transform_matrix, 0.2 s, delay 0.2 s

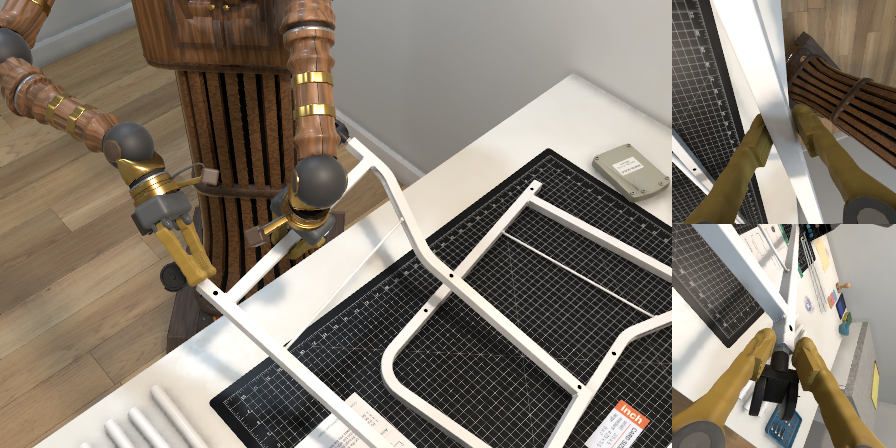R 648 34 993, 64 53 -56, 73 -20 65, 18. L 558 155 961, -25 -25 -94, -53 -77 35, 18. Camera 1299 251 1878, -65 -2 -76, -5 100 1
right matrix: -0.237 0.731 0.640 0.648 0.824 -0.198 0.531 0.034 0.515 0.653 -0.555 0.993; gripper: 0.018
left matrix: 0.811 -0.530 -0.249 0.558 -0.582 -0.774 -0.247 0.155 -0.062 0.346 -0.936 0.961; gripper: 0.018

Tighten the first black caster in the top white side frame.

right matrix: -0.232 0.735 0.637 0.648 0.825 -0.198 0.530 0.034 0.516 0.648 -0.561 0.993; gripper: 0.009
left matrix: 0.805 -0.537 -0.252 0.558 -0.590 -0.768 -0.247 0.155 -0.061 0.348 -0.936 0.962; gripper: 0.000
